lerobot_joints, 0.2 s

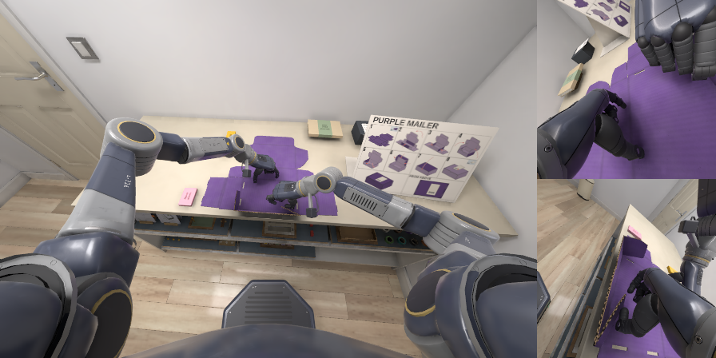R joints 49 57 -102 92 80 -45 -37, 428 -46 32, 2 8 -100, 25 96 8, 17, tips 17 24 106, 17 70 108, 6 43 74, -10 40 66, -21 39 60. L joints 10 82 -129 49 -22 34 105, 572 8 16, 0 -1 -100, -24 97 -2, 59, tips 16 6 124, 16 -93 125, 6 -44 67, -10 -41 60, -21 -40 54. Torso joints 602. Base. Head 0 54. Camera 100 0 654, 59 0 -81, 0 -100 0
{"right_j1.pos": 49.0, "right_j2.pos": 56.8, "right_j3.pos": -101.9, "right_j4.pos": 92.4, "right_j5.pos": 80.0, "right_j6.pos": -45.2, "right_j7.pos": -37.3, "right_grip.pos": 18, "right_thumb_x.pos": 16.5, "right_thumb_y.pos": 24.1, "right_thumb_z.pos": 106.1, "right_index_x.pos": 16.8, "right_index_y.pos": 69.7, "right_index_z.pos": 108.1, "right_middle_x.pos": 6.1, "right_middle_y.pos": 43.3, "right_middle_z.pos": 74.0, "right_ring_x.pos": -9.8, "right_ring_y.pos": 40.4, "right_ring_z.pos": 66.1, "right_little_x.pos": -20.9, "right_little_y.pos": 39.1, "right_little_z.pos": 59.8, "left_j1.pos": 10.4, "left_j2.pos": 82.3, "left_j3.pos": -129.3, "left_j4.pos": 49.4, "left_j5.pos": -22.3, "left_j6.pos": 34.3, "left_j7.pos": 105.2, "left_grip.pos": 61, "left_thumb_x.pos": 16.1, "left_thumb_y.pos": 5.6, "left_thumb_z.pos": 123.8, "left_index_x.pos": 15.5, "left_index_y.pos": -92.8, "left_index_z.pos": 125.5, "left_middle_x.pos": 6.1, "left_middle_y.pos": -43.8, "left_middle_z.pos": 66.9, "left_ring_x.pos": -9.6, "left_ring_y.pos": -41.0, "left_ring_z.pos": 59.6, "left_little_x.pos": -21.4, "left_little_y.pos": -40.3, "left_little_z.pos": 53.9, "t1.pos": 601.8, "forward.pos": 0.0, "left.pos": 0.0, "turn_left.pos": 0.0, "pan.pos": 0.0, "tilt.pos": 53.9}

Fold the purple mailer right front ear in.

{"right_j1.pos": 48.6, "right_j2.pos": 54.9, "right_j3.pos": -103.8, "right_j4.pos": 93.1, "right_j5.pos": 76.6, "right_j6.pos": -43.7, "right_j7.pos": -35.3, "right_grip.pos": 17, "right_thumb_x.pos": 16.8, "right_thumb_y.pos": 24.7, "right_thumb_z.pos": 106.1, "right_index_x.pos": 16.6, "right_index_y.pos": 70.0, "right_index_z.pos": 107.6, "right_middle_x.pos": 6.1, "right_middle_y.pos": 43.3, "right_middle_z.pos": 74.1, "right_ring_x.pos": -9.8, "right_ring_y.pos": 39.9, "right_ring_z.pos": 65.5, "right_little_x.pos": -20.7, "right_little_y.pos": 39.1, "right_little_z.pos": 60.0, "left_j1.pos": 9.4, "left_j2.pos": 79.6, "left_j3.pos": -129.7, "left_j4.pos": 46.7, "left_j5.pos": -22.8, "left_j6.pos": 34.4, "left_j7.pos": 103.9, "left_grip.pos": 45, "left_thumb_x.pos": 15.1, "left_thumb_y.pos": -1.9, "left_thumb_z.pos": 124.8, "left_index_x.pos": 15.5, "left_index_y.pos": -92.3, "left_index_z.pos": 125.9, "left_middle_x.pos": 6.1, "left_middle_y.pos": -43.7, "left_middle_z.pos": 66.6, "left_ring_x.pos": -9.7, "left_ring_y.pos": -40.7, "left_ring_z.pos": 60.0, "left_little_x.pos": -21.1, "left_little_y.pos": -40.2, "left_little_z.pos": 53.8, "t1.pos": 600.3, "forward.pos": 0.0, "left.pos": 0.0, "turn_left.pos": 0.0, "pan.pos": 0.1, "tilt.pos": 53.8}
